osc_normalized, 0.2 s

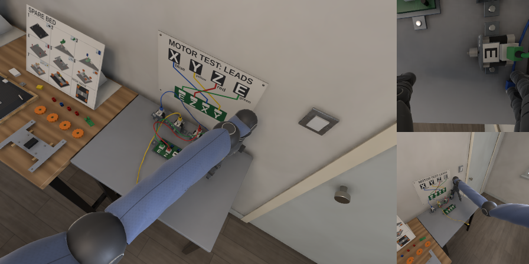R 937 -550 37, -10 2 -99, 97 -20 -10, 152, tips 0 -92 177, 15 91 178, -15 91 178. Base. Camera 493 -522 838, 54 12 -83, 43 -89 15

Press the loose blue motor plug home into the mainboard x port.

[0.000, 0.005, -0.005, -0.004, 0.016, 0.014, -1.00, 0.000, 0.000, 0.000, 0.000, 0.000, 0.000, 0.000, 0.000, 0.000, 0.000, 0.000, 0.000]
